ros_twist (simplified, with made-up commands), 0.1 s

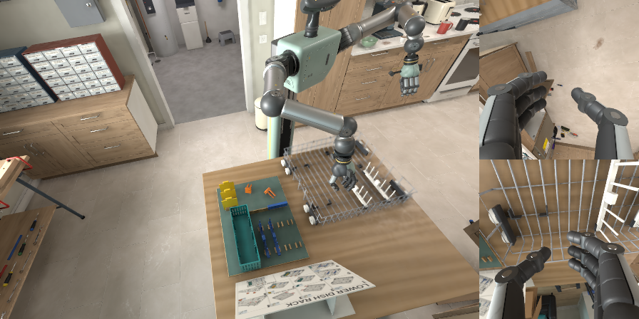R 629 -318 164, 25 -1 -97, 34 94 8, 24, tips 0 -21 145, 23 20 147, 0 20 146, -23 20 146. L 471 342 301, 28 1 -96, -73 64 -21, 35, tips 0 27 145, 23 -26 146, 0 -26 146, -23 -26 147. Base. Camera 869 -943 1014, -59 31 -75, 56 82 -10

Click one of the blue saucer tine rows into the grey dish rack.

right_twist: {linear: {x: -0.026, y: -0.254, z: -0.003}, angular: {x: -0.16, y: 0.05, z: -0.04}}
right_gripper: {position: 0.024}
right_thumb: {thumb_x: 0.000, thumb_y: 0.000, thumb_z: 0.000}
right_index: {index_x: 0.000, index_y: 0.000, index_z: 0.000}
right_middle: {middle_x: 0.000, middle_y: 0.000, middle_z: 0.000}
right_ring: {ring_x: 0.000, ring_y: 0.000, ring_z: 0.000}
left_twist: {linear: {x: 0.000, y: 0.000, z: 0.000}, angular: {x: 0.00, y: 0.00, z: 0.00}}
left_gripper: {position: 0.036}
left_thumb: {thumb_x: 0.000, thumb_y: 0.000, thumb_z: 0.000}
left_index: {index_x: 0.000, index_y: 0.000, index_z: 0.000}
left_middle: {middle_x: 0.000, middle_y: 0.000, middle_z: 0.000}
left_ring: {ring_x: 0.000, ring_y: 0.000, ring_z: 0.000}
cmd_vel: {linear: {x: 0.000, y: 0.000}, angular: {z: 0.00}}
